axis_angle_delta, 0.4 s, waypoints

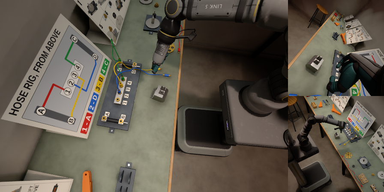R 500 -73 980, -3 -8 -100, 47 88 -9, 17, tips 14 19 91, 14 60 91, 5 37 62. Base. Camera 538 267 1476, 2 -38 -92, -100 -9 1

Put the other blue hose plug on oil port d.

position: -2.1 -7.4 -10.6; rotation: 0.61 0.79 -0.03 27.1; gripper: 1.6; thumb: 0.0 0.0 0.0; index: 0.0 0.0 0.0; middle: 0.0 0.0 0.0
